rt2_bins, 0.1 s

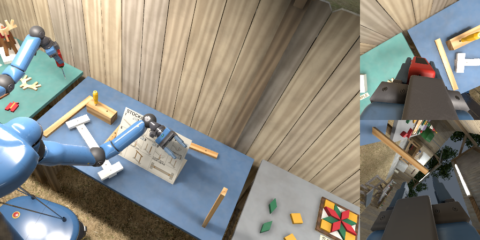R 391 -770 336, -49 -87 -8, 62 -42 66, 66. L 782 82 308, 31 -23 -92, -76 -64 -9, 46. Base. Camera -415 -807 1544, 63 5 -77, 26 -95 15

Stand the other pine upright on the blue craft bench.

0 141 144 130 127 113 128 77 128 128 128 128 128 128 157 128 128 128
